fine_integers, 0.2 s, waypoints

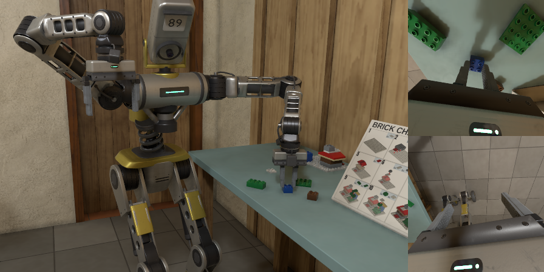R 369 -321 344, 0 0 -100, 0 -100 0, 110. L 400 293 31, 1 0 -100, 56 83 1, 29. Base. Camera 1286 -647 497, -81 53 -23, 55 84 1
36926,-32099,34386,-31403,-5,-5,11000,40039,29315,3113,9275,29978,93,2887,0,0,0

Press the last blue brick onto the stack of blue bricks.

36946,-32080,34383,-31404,-6,2,11000,39975,29404,2936,9274,29977,103,0,0,1,-3
